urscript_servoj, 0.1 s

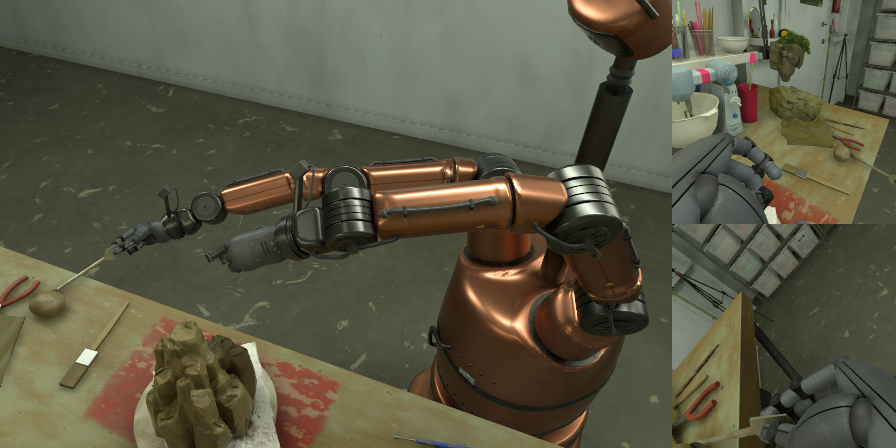R joints 25 79 26 20 3 10 62, 825 -384 919, 88 48 -3, 41 -77 -48, 0, tips 12 35 104, 19 44 105, 4 45 104, -8 36 47. L joints -25 30 -9 73 12 29 32, 623 -28 1178, 15 -75 -64, -98 -20 0, 26, tips 14 -13 90, 13 -66 91, 5 -37 62, -8 -34 55. Torso joints 24. Camera 709 615 1790, -27 -69 -67, -93 37 -1
servoj([0.4276, 1.3741, 0.4506, 0.3453, 0.0600, 0.1729, 1.0873]) # right
rq_move(255) # right
set_thumb([0.012, 0.035, 0.104]) # right
set_index([0.019, 0.044, 0.105]) # right
set_middle([0.004, 0.045, 0.104]) # right
set_ring([-0.008, 0.036, 0.047]) # right
servoj([-0.4442, 0.5165, -0.1581, 1.2659, 0.2017, 0.5066, 0.5649]) # left
rq_move(174) # left
set_thumb([0.014, -0.013, 0.090]) # left
set_index([0.013, -0.066, 0.091]) # left
set_middle([0.005, -0.037, 0.062]) # left
set_ring([-0.008, -0.034, 0.055]) # left
set_torso([0.024])

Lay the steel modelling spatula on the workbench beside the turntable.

servoj([0.4685, 1.3981, 0.6528, 0.3421, 0.0671, 0.2067, 0.8868]) # right
rq_move(253) # right
set_thumb([0.017, 0.063, 0.089]) # right
set_index([0.016, 0.026, 0.095]) # right
set_middle([0.004, 0.032, 0.097]) # right
set_ring([-0.008, 0.035, 0.047]) # right
servoj([-0.4434, 0.5159, -0.1578, 1.2665, 0.2020, 0.5064, 0.5643]) # left
rq_move(173) # left
set_thumb([0.014, -0.012, 0.091]) # left
set_middle([0.005, -0.036, 0.063]) # left
set_ring([-0.008, -0.034, 0.056]) # left
